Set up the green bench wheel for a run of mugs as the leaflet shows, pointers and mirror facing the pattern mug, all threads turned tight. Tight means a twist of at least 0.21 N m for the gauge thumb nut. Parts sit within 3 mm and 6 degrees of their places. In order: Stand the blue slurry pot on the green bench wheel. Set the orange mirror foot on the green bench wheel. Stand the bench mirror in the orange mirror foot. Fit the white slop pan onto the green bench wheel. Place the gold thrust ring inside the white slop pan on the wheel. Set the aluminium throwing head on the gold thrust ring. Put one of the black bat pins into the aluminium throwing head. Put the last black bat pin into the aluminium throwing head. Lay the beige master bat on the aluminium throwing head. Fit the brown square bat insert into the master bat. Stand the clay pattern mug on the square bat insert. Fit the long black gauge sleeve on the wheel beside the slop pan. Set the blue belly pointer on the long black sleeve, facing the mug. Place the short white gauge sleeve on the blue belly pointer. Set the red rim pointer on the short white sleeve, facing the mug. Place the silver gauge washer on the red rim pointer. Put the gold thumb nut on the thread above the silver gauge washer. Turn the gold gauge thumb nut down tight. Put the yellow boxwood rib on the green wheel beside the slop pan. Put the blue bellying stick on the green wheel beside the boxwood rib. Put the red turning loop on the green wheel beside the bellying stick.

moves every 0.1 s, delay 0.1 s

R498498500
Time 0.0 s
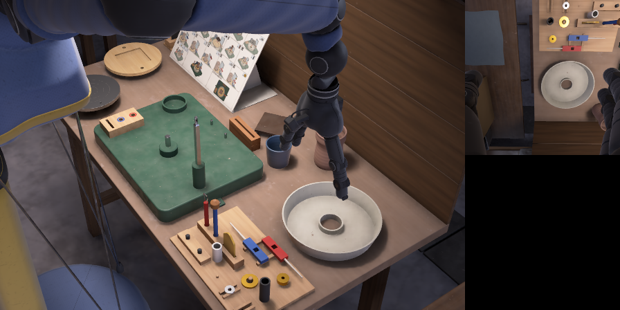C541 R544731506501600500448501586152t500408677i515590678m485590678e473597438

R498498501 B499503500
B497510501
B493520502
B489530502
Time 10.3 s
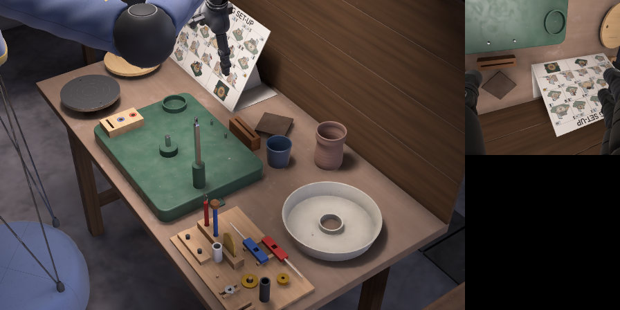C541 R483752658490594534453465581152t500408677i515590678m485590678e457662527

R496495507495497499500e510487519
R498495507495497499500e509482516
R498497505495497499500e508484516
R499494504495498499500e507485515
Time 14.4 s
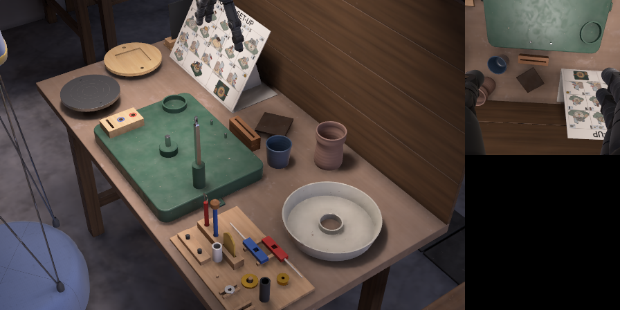C541 R492742653500600500444500583144t500416677i515582679m485582679e464625554

R526535484t500509499i500490499m500490499
R527539482t500507500i500489500m500489500
R527540482500500499500t500506500i500489500m500489500
R527540482t500506500i500488500m500488500e506521502
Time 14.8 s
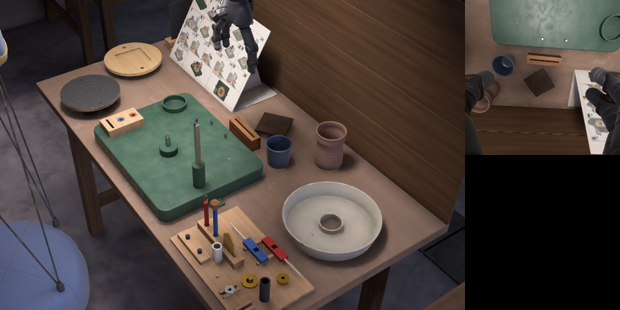C541 R505759646499600500444500583121t500426677i515569678m485569678e466633554

R526540483t500507500i500489500m500489500e505520501
R526540484t500507500i500490500m500490500e506522503
R526541482t500508500i500496500m500495500e506522504
R526541482t500508500i500496500m500496500e506522505
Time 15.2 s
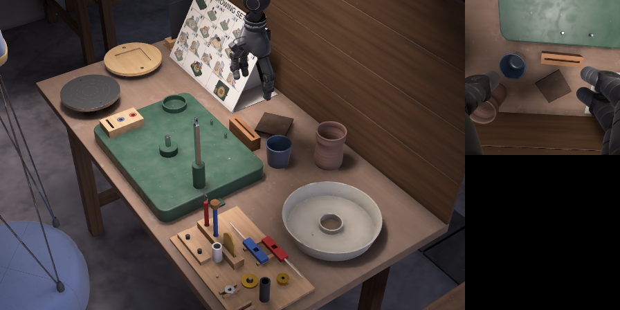C541 R518779638499600500444500583100t500435677i515558678m485558678e468641556

R526542483t500509500e507525508
R526542484t500500499i500496500m500496500e507525509
R525542485t500507500i500490500m500491500e507526511
R522537487t500499500i500499500m500499500e506531508
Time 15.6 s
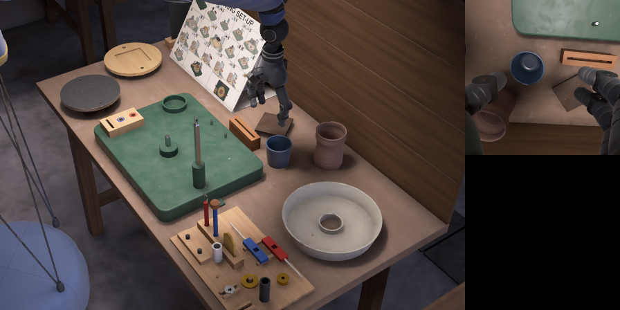C541 R530798630499600499444500583088t500441677i515552678m485552678e471651560

R518530489t500508500i500496500m500496500e503534500
R511519492t500501500i500505500m500505500e501529496
R503507496t500501500e500517497
Rm500504500e501504502
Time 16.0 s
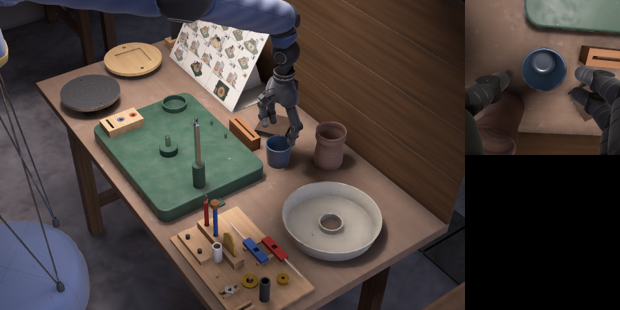C541 R534806627500600500444500583088t500444677i515554678m485555678e472661559

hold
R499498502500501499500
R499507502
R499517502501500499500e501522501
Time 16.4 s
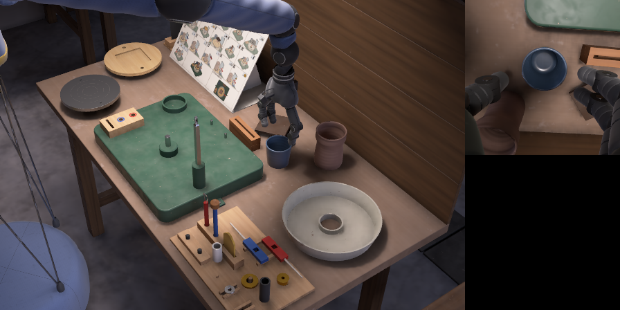C541 R534807628500600500445500583089t500443677i515555678m485555678e472661560

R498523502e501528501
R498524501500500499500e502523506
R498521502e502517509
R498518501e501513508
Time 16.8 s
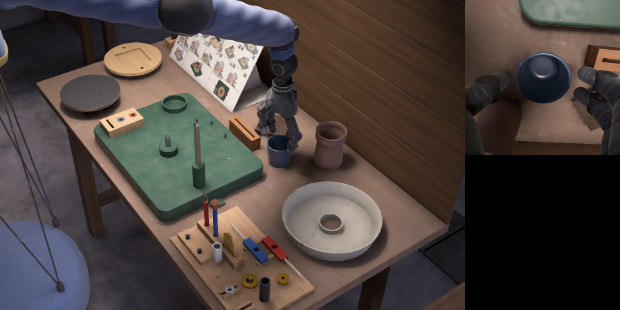C541 R534818629501600500444501583089t500443677i515555678m485555678e473670561

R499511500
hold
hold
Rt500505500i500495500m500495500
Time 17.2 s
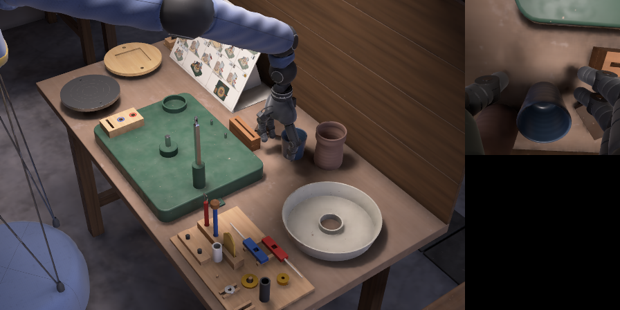C541 R534821629501600500444501583089t500443677i515555678m485555678e473672562

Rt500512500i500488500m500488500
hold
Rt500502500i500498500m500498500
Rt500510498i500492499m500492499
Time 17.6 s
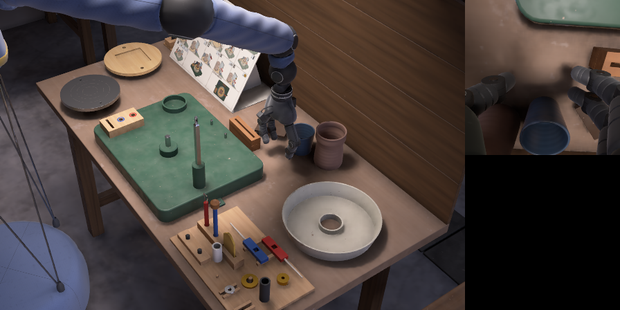C541 R534821629501600500444501583069t500454677i515545678m485545678e473672562

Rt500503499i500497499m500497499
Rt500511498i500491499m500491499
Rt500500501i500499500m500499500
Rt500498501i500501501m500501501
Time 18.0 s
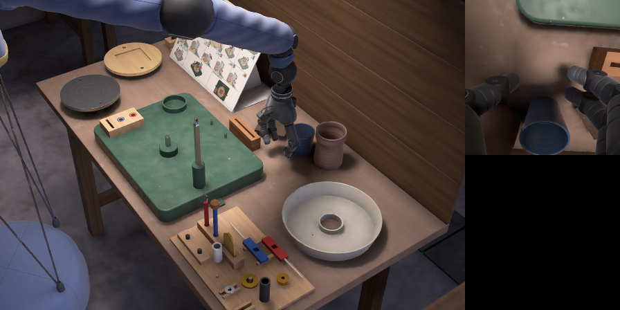C541 R534821629501600500444501583056t500461675i515540677m485540677e473672562

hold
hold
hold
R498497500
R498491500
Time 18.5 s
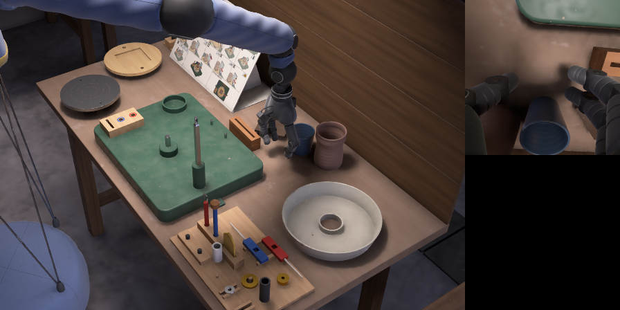C541 R534821629501600500444501583063t500457677i515542678m485542678e473672562

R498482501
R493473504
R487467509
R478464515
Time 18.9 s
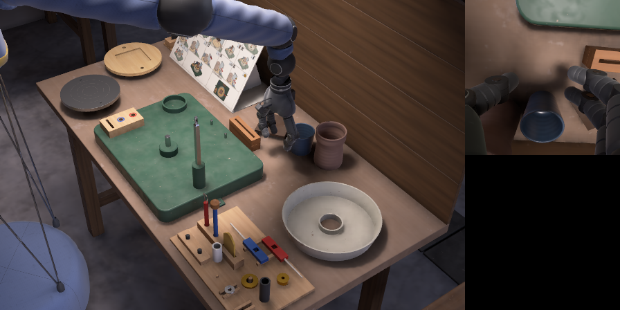C541 R531809631502600500444501583063t500457677i515542678m485542678e472667558

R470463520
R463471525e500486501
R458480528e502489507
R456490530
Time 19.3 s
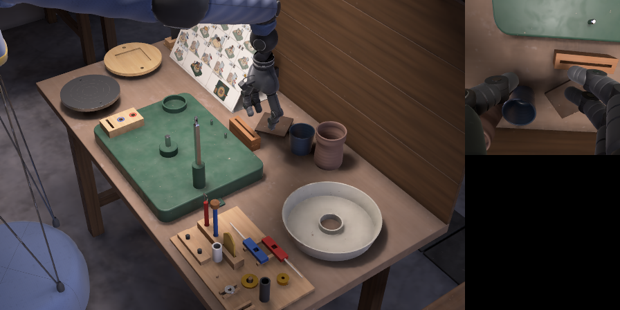C541 R517799640502600500444501583063t500457677i515542678m485542678e471660556

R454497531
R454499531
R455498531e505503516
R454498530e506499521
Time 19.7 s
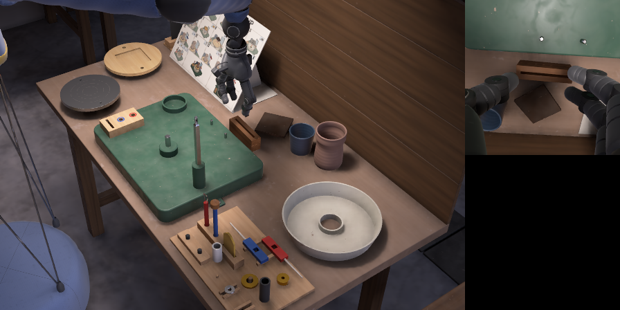C541 R496798655502600500444501583063t500457677i515542678m485542678e473661562

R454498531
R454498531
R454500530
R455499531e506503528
